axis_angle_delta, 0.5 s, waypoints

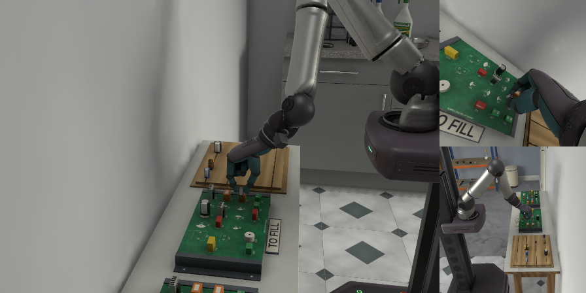R 459 154 64, 5 0 -100, 100 -2 5, 2, tips 15 34 124, 16 58 125, 7 45 64, -10 42 57, -22 41 52. Base. Camera 347 1111 586, 15 -91 -39, -99 -17 -1

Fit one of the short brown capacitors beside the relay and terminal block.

position: 0.0 1.0 -2.0; rotation: -0.12 0.38 0.92 0.3; gripper: 0.0; thumb: 0.0 0.6 -0.2; index: 0.1 -0.5 -0.2; middle: 0.0 0.0 0.0; ring: 0.1 0.0 0.1; little: 0.0 0.0 0.0
